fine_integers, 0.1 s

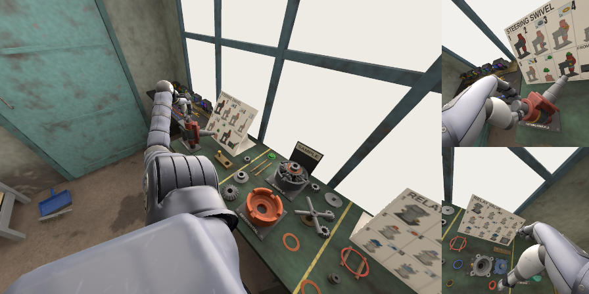R 501 -165 473, 0 0 -100, 100 0 0, 96, tips 15 -12 123, 21 106 124, 4 106 125, -13 107 122, -28 104 102. L 182 830 249, 2 1 -100, -69 -73 -2, 19, tips 15 -30 124, 23 -63 125, 6 -64 125, -10 -43 56, -22 -41 51. Base. Head 68 43. Camera 82 79 694, 28 68 -68, 93 -38 0
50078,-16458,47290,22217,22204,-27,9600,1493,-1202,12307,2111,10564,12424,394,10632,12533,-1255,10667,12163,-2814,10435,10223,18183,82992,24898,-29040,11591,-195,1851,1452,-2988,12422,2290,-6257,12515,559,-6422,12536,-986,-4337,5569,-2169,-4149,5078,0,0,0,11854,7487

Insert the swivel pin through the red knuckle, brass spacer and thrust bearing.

50042,-16647,47277,22224,22210,-2,9600,1492,-1200,12307,2113,10562,12425,393,10631,12533,-1256,10666,12164,-2815,10434,10224,18155,82928,24169,-29022,11579,-181,340,2198,-7198,10210,1989,-3923,11487,506,-4254,11448,-1000,-4278,5581,-2119,-4109,5170,20,1,5,11848,7486
